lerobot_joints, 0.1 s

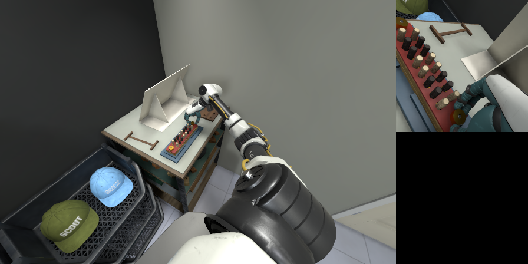R joints 27 50 80 75 -84 -47, 496 -483 67, 0 0 -100, 74 68 0, 22, tips 15 28 124, 24 65 126, 6 65 125, -10 40 65, -21 39 59. Torso joints 378. Base. Head -46 45. Camera 63 -73 603, 48 -50 -72, -72 -70 1
{"j1.pos": 27.1, "j2.pos": 50.3, "j3.pos": 80.2, "j4.pos": 74.6, "j5.pos": -84.2, "j6.pos": -47.4, "grip.pos": 23, "thumb_x.pos": 14.8, "thumb_y.pos": 28.4, "thumb_z.pos": 124.3, "index_x.pos": 23.7, "index_y.pos": 64.8, "index_z.pos": 126.1, "middle_x.pos": 6.4, "middle_y.pos": 65.4, "middle_z.pos": 125.5, "ring_x.pos": -9.6, "ring_y.pos": 40.3, "ring_z.pos": 64.8, "little_x.pos": -21.3, "little_y.pos": 39.1, "little_z.pos": 58.7, "t1.pos": 378.5, "forward.pos": 0.0, "left.pos": 0.0, "turn_left.pos": 0.0, "pan.pos": -45.8, "tilt.pos": 44.6}

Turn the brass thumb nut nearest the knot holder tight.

{"j1.pos": 27.3, "j2.pos": 49.9, "j3.pos": 80.4, "j4.pos": 73.7, "j5.pos": -84.6, "j6.pos": -46.7, "grip.pos": 5, "thumb_x.pos": 15.3, "thumb_y.pos": 32.2, "thumb_z.pos": 124.3, "index_x.pos": 23.7, "index_y.pos": 62.8, "index_z.pos": 125.1, "middle_x.pos": 6.4, "middle_y.pos": 60.4, "middle_z.pos": 125.5, "ring_x.pos": -9.6, "ring_y.pos": 40.6, "ring_z.pos": 66.2, "little_x.pos": -21.2, "little_y.pos": 39.2, "little_z.pos": 59.7, "t1.pos": 378.5, "forward.pos": 0.0, "left.pos": -0.1, "turn_left.pos": 0.0, "pan.pos": -45.8, "tilt.pos": 44.7}
